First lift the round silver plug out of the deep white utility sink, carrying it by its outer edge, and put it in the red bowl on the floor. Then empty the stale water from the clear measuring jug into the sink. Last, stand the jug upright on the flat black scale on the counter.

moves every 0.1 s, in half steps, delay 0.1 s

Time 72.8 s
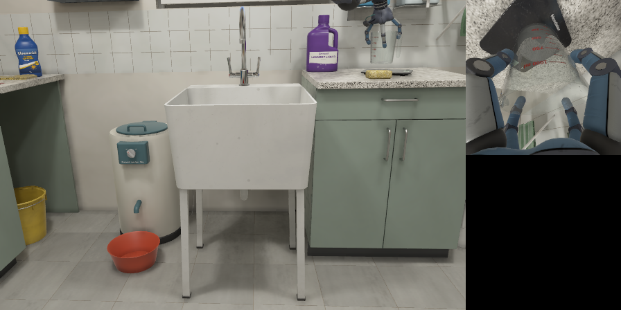C518 R678509718530591530527462588118t500431647i566498647m501565647r440498647e615468653

R500530500
R500524500
R500516500m499488501r521498499
R500510500
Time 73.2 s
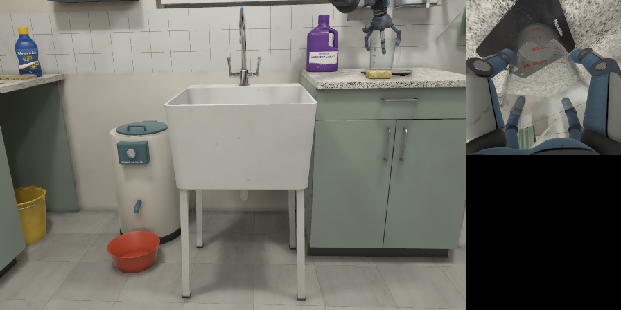C518 R679516718530591530528462588118t500431647i566498647m501565647r440498647e613471653

hold
hold
Rt500512501i483497501m499490501r516499500
Rt500504500i494498500m500497500r505500500
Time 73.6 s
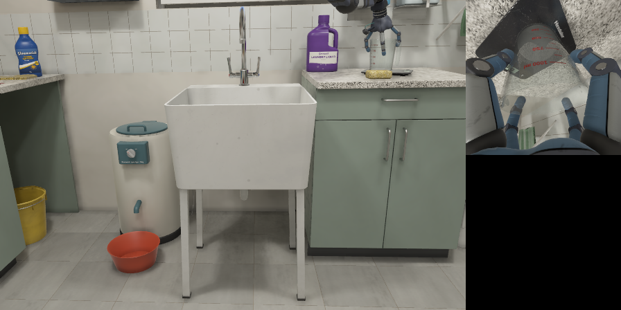C518 R679516718530591530528462588118t500431647i566498647m501565647r440498647e613471653

R499500498t500499500i501500500m500501500r499500500
hold
R499498498i501500500m500501500
Rt500499500r499500500
